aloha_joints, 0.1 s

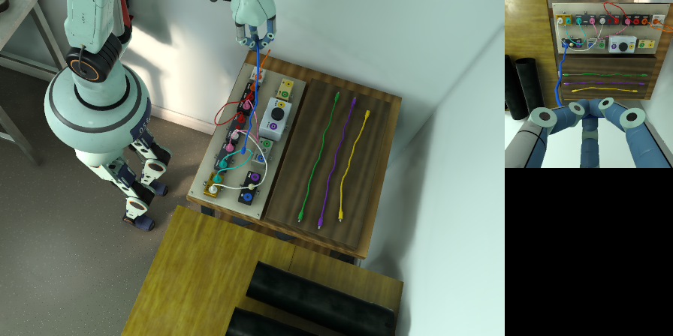R joints 0 3 67 0 96 -60, 438 2 1398, 14 1 -99, 49 87 8, 0, tips 0 -5 147, 5 3 147, -6 5 148. Torso joints 309. Base. Camera 586 -673 2196, -7 43 -90, 95 31 8
[0.000, 0.049, 1.173, 0.007, 1.684, -1.045, 0.00, 0.000, -0.005, 0.147, 0.005, 0.003, 0.147, -0.006, 0.005, 0.148, 0.309, 0.000, 0.000, 0.000]

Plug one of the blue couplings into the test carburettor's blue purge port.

[-0.001, 0.049, 1.172, 0.007, 1.684, -1.045, 0.21, 0.000, 0.017, 0.132, -0.022, -0.013, 0.124, 0.023, -0.013, 0.123, 0.309, 0.003, 0.002, 0.000]
